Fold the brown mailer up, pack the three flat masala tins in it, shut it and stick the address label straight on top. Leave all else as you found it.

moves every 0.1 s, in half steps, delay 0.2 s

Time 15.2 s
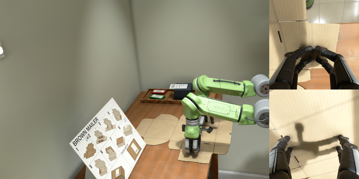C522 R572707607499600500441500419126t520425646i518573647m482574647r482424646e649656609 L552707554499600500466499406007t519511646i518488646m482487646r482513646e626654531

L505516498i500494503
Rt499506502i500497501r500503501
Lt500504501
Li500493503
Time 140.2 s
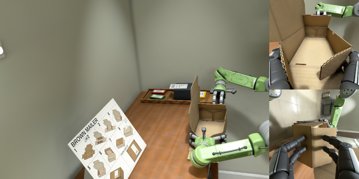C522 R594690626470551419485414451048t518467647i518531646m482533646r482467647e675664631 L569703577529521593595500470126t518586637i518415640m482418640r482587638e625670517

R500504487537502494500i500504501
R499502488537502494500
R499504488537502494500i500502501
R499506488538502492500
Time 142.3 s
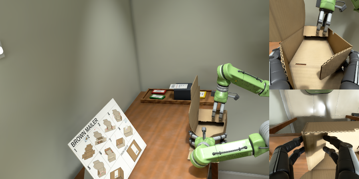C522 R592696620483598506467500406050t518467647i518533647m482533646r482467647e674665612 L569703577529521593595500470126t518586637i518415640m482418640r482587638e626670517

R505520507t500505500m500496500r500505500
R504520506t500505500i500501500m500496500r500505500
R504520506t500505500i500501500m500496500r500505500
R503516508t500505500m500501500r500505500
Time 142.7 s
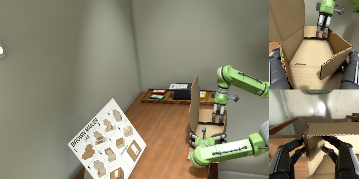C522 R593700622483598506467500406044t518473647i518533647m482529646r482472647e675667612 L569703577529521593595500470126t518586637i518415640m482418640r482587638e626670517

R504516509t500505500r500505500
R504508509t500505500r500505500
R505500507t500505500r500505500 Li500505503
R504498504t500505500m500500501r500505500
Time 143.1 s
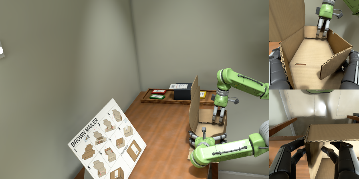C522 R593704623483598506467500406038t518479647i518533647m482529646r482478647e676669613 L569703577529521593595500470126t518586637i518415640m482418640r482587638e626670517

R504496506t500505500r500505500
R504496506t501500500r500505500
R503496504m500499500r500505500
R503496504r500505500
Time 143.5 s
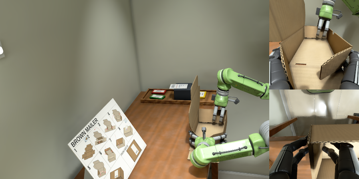C522 R594704624483598506467500406034t518485647i518535647m482531647r482484647e676669613 L569703577529521593595500470126t518586637i518415640m482418640r482587638e626670517

Rt500501500m500497499r500501500
R502498501t500512495i500483496m500482495r500515493
Rt500522490i500468490m500466488r500528484
Rt500526485i500460483m500459481r500536475
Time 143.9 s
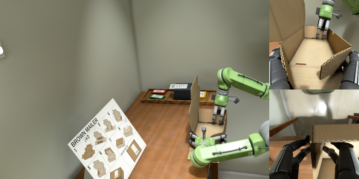C522 R594703625483598506467500406035t519484647i518535647m482532647r482488647e677669613 L569703577529521593595500470126t518586637i518415640m482418640r482587638e626670517

Rt500520489i500475490m500472487r500532479
Rt499516490i500483493m500478489r500528481
hold
Li500504502m500507503r500490505
L504498504i500501501m500502501r500497502
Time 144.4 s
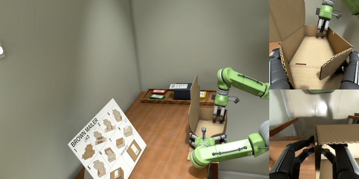C522 R594704625484598506467501406003t518496642i518516642m482515643r482496643e677669613 L569703577529521593595500470126t518587637i518414640m482417640r482587638e625670517

Lt500501500i500499500m500499500r500501500
Lt500502499i500499499m500499499r500501499
Lt500503498i500499499m500498499r500501499
Lm500499499r500501499
Lr500501499
Lt500499500i500501500m500500499
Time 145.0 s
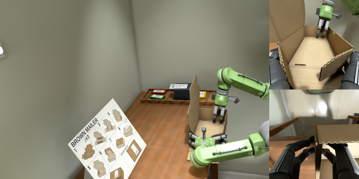C522 R594704625484598506467500406003t518496642i518516642m482515643r482496642e677669613 L569703577529521593596500470126t518589635i518411638m482414638r482589636e626670517

Lt500497501
hold
L501498494t500499501
L490496462492502503500i500502501
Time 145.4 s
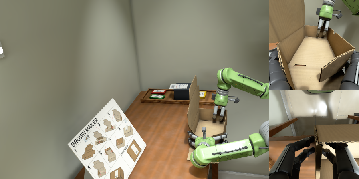C522 R594703625483598506467500406003t518496642i518516642m482516643r482496642e677669613 L569703577529521593596500470126t518587635i518411637m482414637r482590636e626670517

L478494424484502505500
L471492405481504506500i500501501
L475490407480504508500t500502500i500497498m500497499r500502499
L503474423480496512500t500504499i500494496m500495498
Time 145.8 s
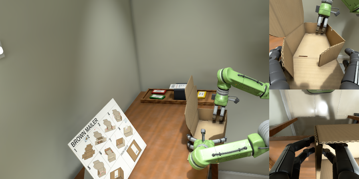C522 R594703625483598506467500406003t518497642i518516642m482516643r482497642e676669613 L565702563530530591595500469126t518587636i518412638m482414637r482590636e622666512

L535458444481490520500t500504498m500494498r500502499e571518488
L548444471483492525500t500503498m500496498r500502499e580522502
Re496504500 L541438494483498529500i500499499
L527440509483504529500m500499499
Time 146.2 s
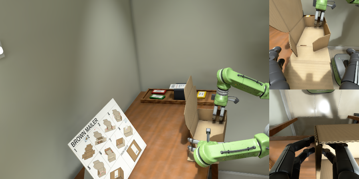C522 R594703625483598506467500406003t518497642i518516642m482516643r482497642e676669613 L568697550521544587596507473126t518591635i518407635m482408635r482592635e628666509

L514444516484510528500
Rt501515491i499482493m499476489r499526483 L509444518484512528500
L509448518487512527500
L508466511492506516500
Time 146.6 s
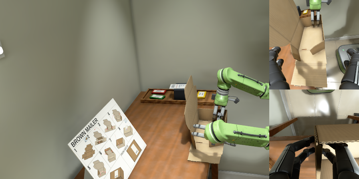C522 R594703625483598506467500406003t518497642i518516642m482516643r482497642e676669613 L572683552511561579591526467126t518592634i518407634m482407634r482593634e639666512

R503498499500500500500
L502498501
hold
hold
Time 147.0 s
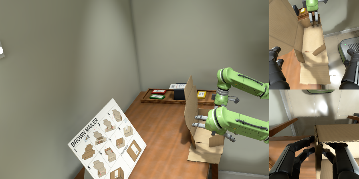C522 R594703625484598506467500406003t519497642i518516642m482516643r482497643e676669613 L573679553509564576588531463126t518592634i518407634m482407634r482593634e640665513

hold
L504498500
hold
L504498502
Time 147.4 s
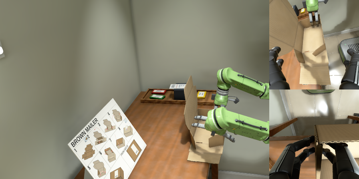C522 R594703625484598506467500406003t519497642i518516642m482516643r482497643e676669613 L573679553509564576588531463126t518592634i518407634m482407634r482593634e640665513

hold
hold
hold
L504496513494508513500t500496504i500505504m500506504r500495504
L504492527487516527500t500490508i500511508m500511508r500489508
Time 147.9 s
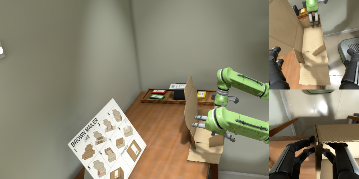C522 R594703625484598506467500406003t519497642i518516642m482516643r482497643e676669613 L573679554509564576588531463126t518592634i518407634m482407634r482593634e640665513

L506490532487518531500t500489508i500511507m500512508
L506490532487516531500t500488508i500512508m500512508r500488508
L506492532485516530500t500496503i500503502m500503502r500497502
L506492532486518529500t500494502i500513505m500511504r500486505
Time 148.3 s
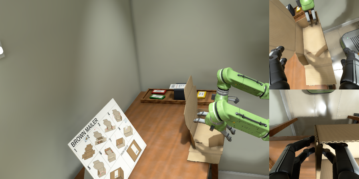C522 R594703625484598506467500406003t519497642i518516642m482516643r482497643e676669613 L574678559504572570576543451126t518583642i518416641m482417641r482584641e641667517

L506492532486518529500t500501499i500503502m500502501r500495502
L507494535486518529500t500498501i500504502m500503502r500496502
L506494537484520528500i500501501m500501502
L504496540483522525500t500496502i500502501
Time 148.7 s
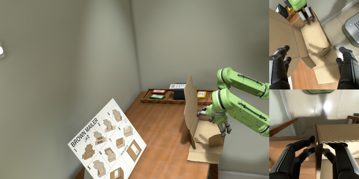C522 R594703625484598506467500406003t519497642i518516642m482516643r482497643e676669613 L574677565497578562561551439126t518577644i518425645m482425645r482574646e641668520

L503498544483524521500t500493503i500512505m500511504r500487505e492490525
L502500546482524518500t500498501i500500501m500501500r500500501
Rt499514491m500475487r500526482 L500502549479526514500
L499506551478528509500i500495498
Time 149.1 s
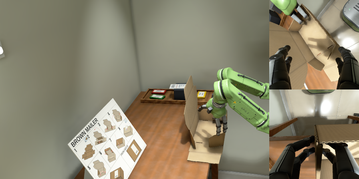C522 R594703625484598506467500406003t519497642i518516642m482516643r482497643e676669613 L575677574492585553539551424126t518574646i518428647m482427647r482572647e640669525

R502498501 L496506552479530507500
L497506555478530504500
L497506555478528504500
L498506553478528504500
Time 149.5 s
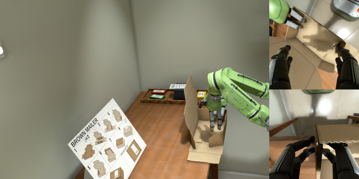C522 R594703625484598506467500406003t518497642i518516642m482516643r482497642e676669613 L574679586495593538514538409126t518574647i518426647m482427647r482574647e634662536

L498508553478528504500
L498508553479528503500
L498508553479528503500
L498508553478528504500
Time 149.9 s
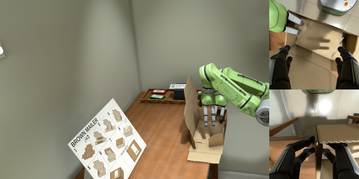C522 R594703625484598506467500406003t518497642i518516642m482516643r482497642e676669613 L573681598500598521493521403126t518574646i518426647m482426646r482574647e628656548

L498508553478528504500
L499508551479526505500
L500504531487518503500
hold
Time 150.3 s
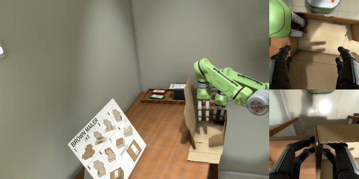C522 R594703625484598506467500406003t518497642i518516642m482516643r482497642e676669613 L572683609501600503471504404126t518574646i518426647m482426646r482574647e624649561

hold
hold
hold
hold
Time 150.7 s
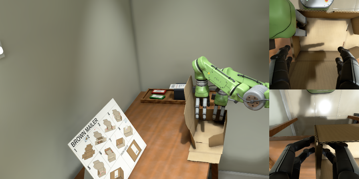C522 R594703625484598506467500406003t518497642i518516642m482516643r482497643e676669613 L572684612500600500466500406126t518574646i518426647m482426646r482574647e624649562

L502498496
hold
L502498496
hold
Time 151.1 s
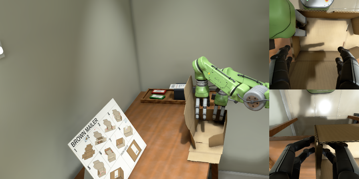C522 R594703625484598506467500406003t518497642i518516642m482516643r482497642e676669613 L572684612500600500466500406126t518574646i518426647m482426646r482574647e624649562

hold
Rt500512494i499485495m499478490r499522486 L500514496500498500500
Rt500508496i499490497m499483493r499518490 L497530492
Rt500506497i499494499m499487495r499514492 L497528492e501516494
Rt500505497i499497499m499490496r499512493 L499518493e503506495
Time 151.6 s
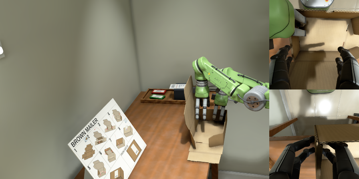C522 R594703625484598506467500406004t518497642i518516643m482516643r482497643e676669613 L571686611500600500467500406126t518574646i518426647m482426646r482574647e624651561

Rt500503498i499499500m499491497r499512494 L500516491499500502500i500502501e503506495
Ri499500500m499493497r499510494 L501520489i500504501e504508496
Rt500502499i499500500m499493497r499509495 L501524489i500506502
Rt500502499i499500500m499494497r499509495 L501528489i500508503m500504502
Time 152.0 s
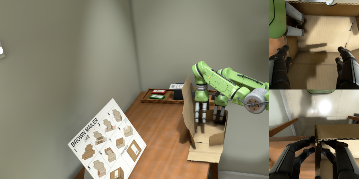C522 R594704625484599506467500406006t519496643i518518643m482517644r482496643e676668613 L570689610500600502467502406126t518574646i518421645m482424645r482574647e624652560

Rt500501500i499500501m499494498r499508496 L501532489i500510505m500505503
Ri499500501m499494498r499507496 L501536489i500513505m500507503
Ri499500500m499494498r499507496 L503540490i500515506m500509504
Rt500505499i499494498m499490497r499512495 L503542490i500518508m500511505
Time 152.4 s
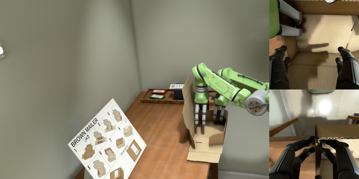C522 R594704625484598506467500406008t519496643i518519644m482518644r482496643e676668613 L570691609500600505467505406126t518574646i518418642m482421644r482574647e624653558

Ri499493498m499490497r499512495 Li500521509m500514506
Ri499494499m499491497r499513495 L502536492i500524510m500517507
Ri499495499m499491497r499513494 Li500527511m500519508
Ri499495499m499491497r499513494 Li500528510m500522508
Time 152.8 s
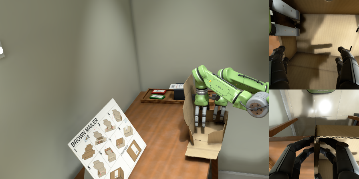C522 R595703625484598506467500406006t519497643i518519644m482517644r482496644e676668613 L570692609501600508466508406126t518574646i518415641m482416642r482574647e624655557

Ri499495499m499491497r499513494 Li500530511m500523509
Ri499494498m499491496r499512493 Li500531510m500524508
Ri499494498m499490497r499512494 L504528493i500532510m500525508
Ri499494498m499490497r499512494 L507492499i500532509m500525508
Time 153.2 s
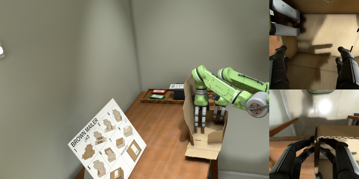C522 R595703625483598506467500406006t519497644i518519645m482518645r482497645e676668613 L570692609502600509465509407126t518574646i518419643m482419644r482574647e624655557

Ri499494498m499489496r499511494 L509454500480494504500i500531508m500524507
Ri499493498m499488496r499510495 L505444467491486500500i500525506m500518505
Ri499494498m499488496r499510495 L504450426506478496500i500490498m500492498
Ri499494498m499488496r499510495 L503468396514472494500i500479495m500484496
